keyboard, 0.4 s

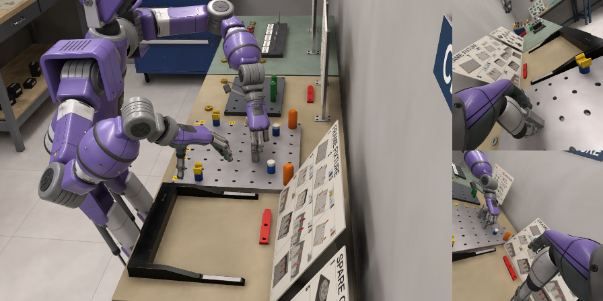R -94 680 977, 16 98 8, 88 -17 44, 96, tips 15 -12 123, 21 106 124, 4 106 125, -13 107 122. L 45 862 1326, 1 100 1, -15 -1 99, 31, tips 15 -24 125, 23 -69 125, 6 -69 125, -10 -40 66. Base. Camera 924, -3 55 83, 100 6 0

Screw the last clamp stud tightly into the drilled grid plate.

L> a1 q28
